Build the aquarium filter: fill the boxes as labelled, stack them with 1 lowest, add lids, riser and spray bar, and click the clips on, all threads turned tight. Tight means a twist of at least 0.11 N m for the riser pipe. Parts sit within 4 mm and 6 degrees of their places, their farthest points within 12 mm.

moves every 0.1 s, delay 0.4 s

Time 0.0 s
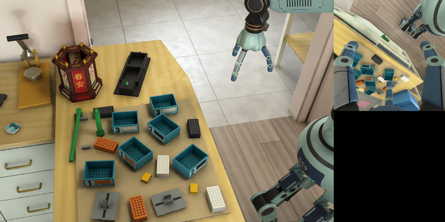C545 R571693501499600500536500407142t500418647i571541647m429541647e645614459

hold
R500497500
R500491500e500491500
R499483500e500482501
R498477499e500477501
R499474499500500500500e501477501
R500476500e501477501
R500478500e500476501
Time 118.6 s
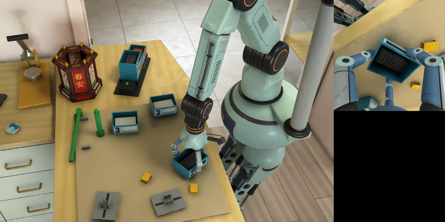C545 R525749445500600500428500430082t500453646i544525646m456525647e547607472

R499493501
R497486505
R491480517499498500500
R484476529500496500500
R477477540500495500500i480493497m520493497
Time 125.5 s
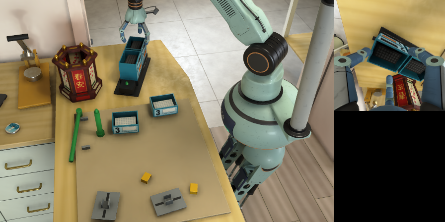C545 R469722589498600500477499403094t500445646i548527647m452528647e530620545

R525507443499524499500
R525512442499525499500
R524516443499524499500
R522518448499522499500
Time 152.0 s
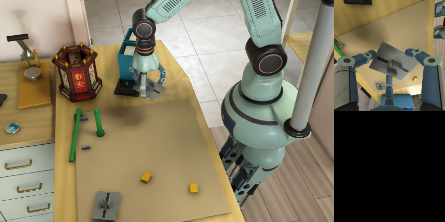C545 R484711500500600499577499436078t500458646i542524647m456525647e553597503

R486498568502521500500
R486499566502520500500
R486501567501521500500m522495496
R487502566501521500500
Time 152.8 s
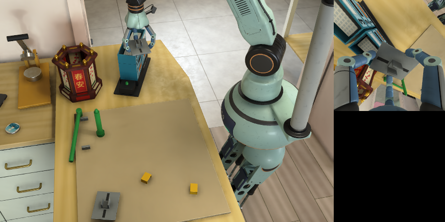C545 R473707558500600499524499403078t500458646i542524647m456526647e542603523

R492503540501513500500i478496496
R493505536500511501500
R495507525500508501500
R497508515501505500500
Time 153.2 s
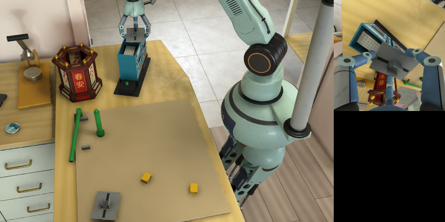C545 R468707580500600500501500400079t500458646i542524647m456526646e536611535

R499506506
R500504501t500504499
R500502500
hold
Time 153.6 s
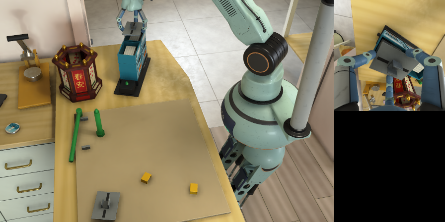C545 R466710593500600499486499401079t500458646i542525647m456526646e531618544

R500501500t500504500m523495497
hold
hold
hold
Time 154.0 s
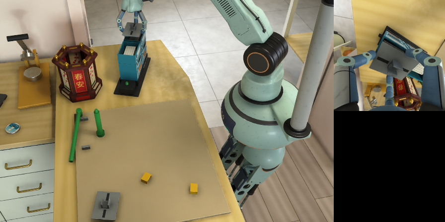C545 R466712594500600500485500401079t500458646i542525647m456526646e530620545

R502502501499501500500
R504506502498502500500
R504510503
R502513502
R501512500
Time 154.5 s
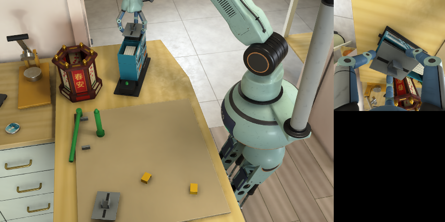C545 R466712594500600500485500401079t500458646i542525647m456526647e530620545

R500508500
R500503500
hold
hold
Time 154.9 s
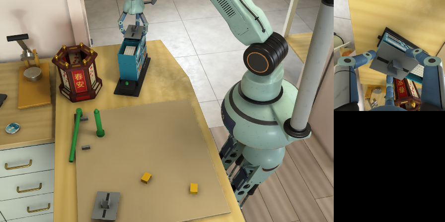C545 R467716595500600498483498401079t500458646i542525647m456526647e530621547

Rt500503500i485495498m516494498
Rt500501500i494499500m506499500
Rt500499500i501501500m499501500
Rt500497500i503502500m497502500
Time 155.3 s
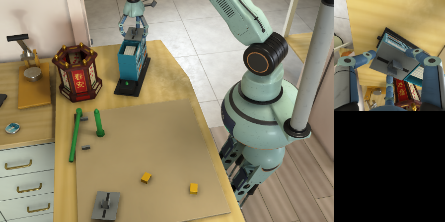C545 R467718595500600498483498401079t500457646i542524647m456526647e530622547

Rt500495500i504503500m496503500
Rt500489500i506504500m494504500
Rt500491500i503502500m497502500
Ri501500500m501499500
Ri499499500m503498500
Rm503498500
hold
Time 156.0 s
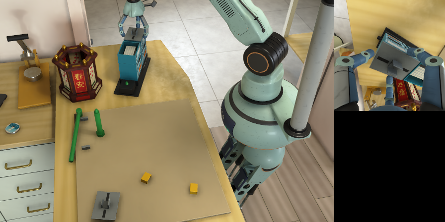C545 R467718595500600498483499401090t500451647i547527647m451529647e530622547

hold
R500494500
R500486498
R499475490
R499468479t500498500i501500500m499500500
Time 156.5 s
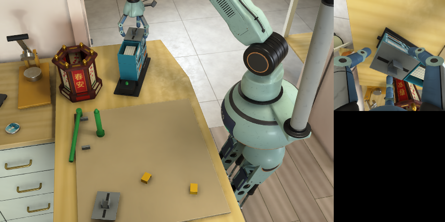C545 R467718595500600498483499401094t500446647i548528647m453528647e530622547

R498472463
R497480448500499499500
R496488439
R496495438499499500500
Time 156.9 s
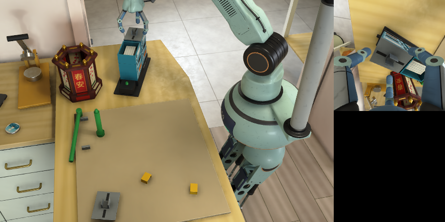C545 R467710592500600499483499401093t500446647i548528647m453528647e531619545

R496498436499499500500
R496498436500499500500
R495499434
R496500434499499500500
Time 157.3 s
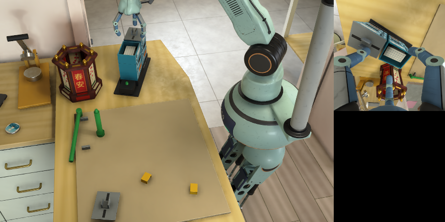C545 R465702569500600499484499401095t500444647i548528647m452528647e535610532

R496502435499498500500
R496504434
R496507435
R495509436499499500500
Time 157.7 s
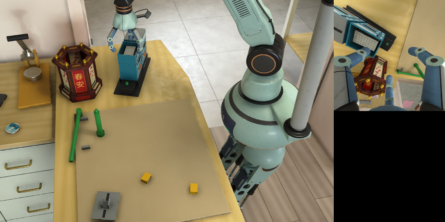C545 R464702540500600500486500401095t500444647i548528647m452528647e539605519

R495512435
R496514435500499500500
R496515437500499500500
R496518436499499500500
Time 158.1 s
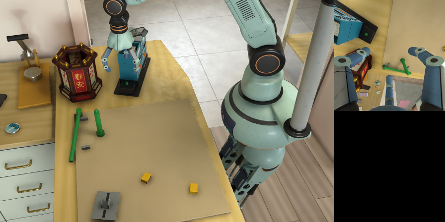C545 R462704511500600499487499401095t500444647i548528647m452528647e540603509

R496520438499499500500
R496522438
R496523439499499501500
R496525440499498501500
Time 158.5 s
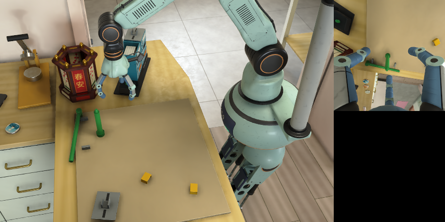C545 R460710483500600500489500401095t500444647i548528647m452528647e535606499

R496527440
R496527440500499500500
R496526442
R496525445499499501500
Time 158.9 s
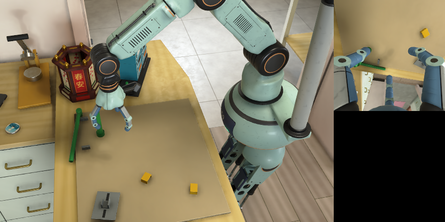C545 R458720455500600500490500400095t500444647i548528647m452528647e529614486

R496524449499499501500
R497521456
R497521460499499500500
R497521463
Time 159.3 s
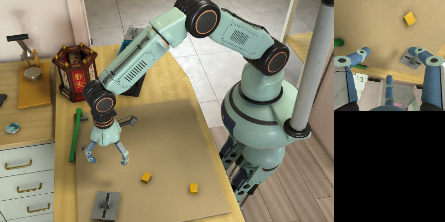C545 R457731429501600501492501400095t500444647i548528647m452528647e522627472

R498518474
R499513488
R499507496
hold
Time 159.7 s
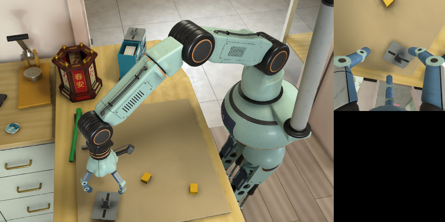C545 R456741410501600500493500400095t500444647i548528647m452528647e518642459

hold
hold
hold
R499505499
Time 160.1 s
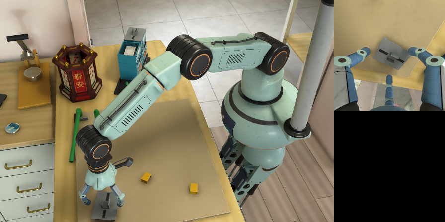C545 R455746404500600500493500400095t500444647i548528647m452528647e517650455

R499512499
R499519499
R499522499
R500519500
R500512500
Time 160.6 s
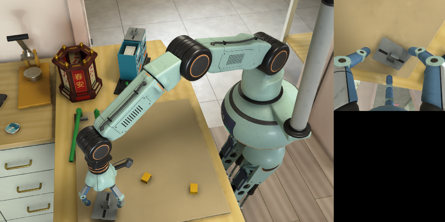C545 R455747404500600500493500400095t500444647i548528647m452528647e517651455

hold
R500501500
R500501500
Rt500506500i495498500m505497500
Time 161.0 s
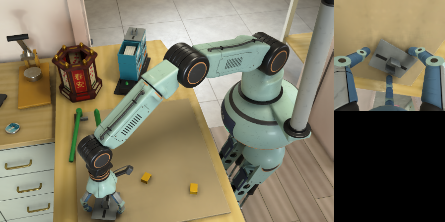C545 R455755404500600500493500400095t500444647i548528647m452528647e516656453

Rt500512500i490495500m510494500
Rt500512500i490494500m511494500
R500501500501500500500t500511500i499499500m502499500
Rt500501500i495497500m505498500
Rt500505499i488493499m512493499
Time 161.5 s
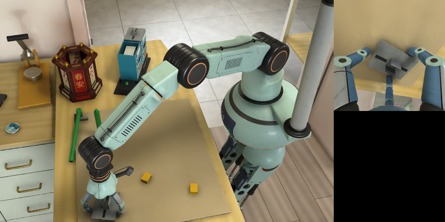C545 R455756404500600499493499400091t500447647i547527647m453527647e515657453

Rt500509498i480489497m520489497
Rt500511498
Ri480491496
R500501501i480492496m520492496
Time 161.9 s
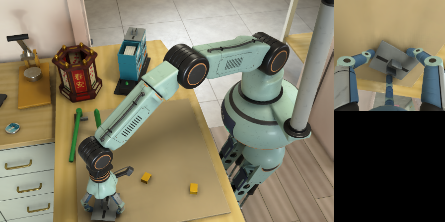C545 R455756404500600500493500400083t500454647i544525647m456525647e515657453

hold
Rm519493497
Ri481493497
R500500500
R500495501
R500487504500502500500i480493497m520493497
R500477514500509500500
R501470526500516500500
R501466540500523500500i479494496
